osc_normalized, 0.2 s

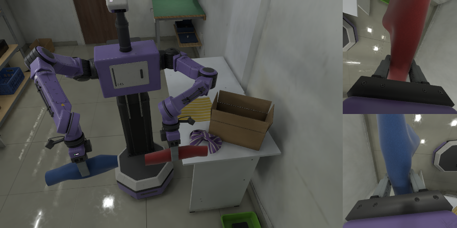R 624 -240 358, 21 2 -98, -97 -8 -21, 50. L 631 111 339, 31 -1 -95, 95 -3 31, 50. Base. Camera 1193 -32 1102, -71 17 -68, 24 97 -1

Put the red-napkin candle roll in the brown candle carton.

[0.000, 0.000, 0.000, 0.000, 0.000, 0.000, 0.16, 0.000, 0.000, 0.000, 0.000, 0.000, 0.000, 0.16, 0.083, 0.000, 0.000]
